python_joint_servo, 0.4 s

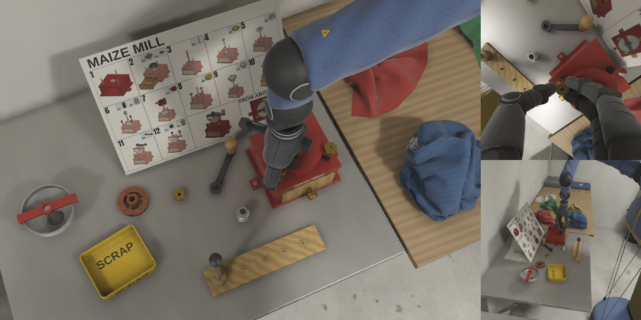R joints 109 41 -126 125 -63 -1 -138, 599 -217 141, -1 1 -100, 60 -80 -1, 14, tips 0 -20 176, 15 17 176, -15 17 177. Torso joints 770. Base. Camera 249 66 1213, 35 -19 -92, -50 -86 -1
arm.servo_j([1.896, 0.719, -2.199, 2.185, -1.097, -0.020, -2.403])
arm.gripper.move(0.014)
arm.move_thumb(0.000, -0.020, 0.176)
arm.move_index(0.015, 0.017, 0.176)
arm.move_middle(-0.015, 0.017, 0.177)
torso.move(0.770)
base.move(0.000, 0.000, 0.000)

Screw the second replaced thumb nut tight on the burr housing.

arm.servo_j([1.864, 0.734, -2.155, 2.180, -1.131, -0.033, -1.600])
arm.gripper.move(0.000)
arm.move_thumb(0.000, -0.008, 0.172)
arm.move_index(0.015, 0.010, 0.175)
arm.move_middle(-0.015, 0.010, 0.175)
